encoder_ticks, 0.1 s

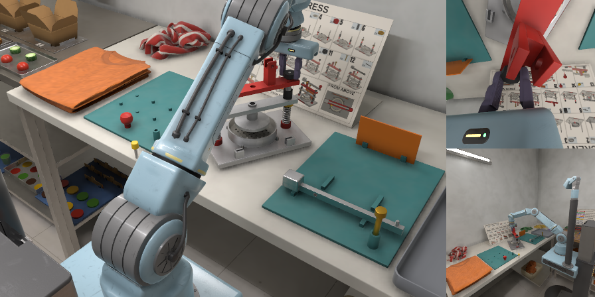R joints -2 49 23 61 -43 87 -7, 687 143 1030, 0 0 -100, -9 100 0, 29. Torso joints 533. Base. Camera -248 -421 1580, 62 51 -59, 63 -78 -2
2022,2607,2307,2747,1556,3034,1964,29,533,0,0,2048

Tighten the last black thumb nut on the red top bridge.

1993,2611,2240,2721,1603,3038,2234,1,533,0,0,2048
